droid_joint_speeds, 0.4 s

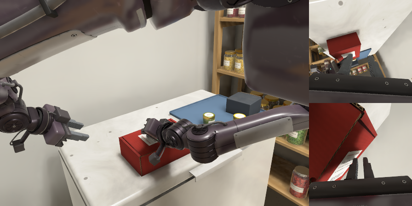R joints 7 -5 -57 70 53 -19 60, 533 59 951, 91 0 -40, 30 67 68, 12. L joints 51 59 -69 72 -46 33 0, 561 269 1022, 26 -75 -61, 91 -1 40, 38. Torso joints 917. Base. Camera -77 398 1363, 78 -48 -40, -55 -84 -6

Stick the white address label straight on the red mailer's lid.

[0.00, -0.01, 0.01, -0.02, -0.01, 0.01, 0.00, 0.89, 0.01, -0.01, -0.01, -0.02, -0.01, 0.01, -0.01, 0.65, 0.000, 0.000, 0.000, 0.000]
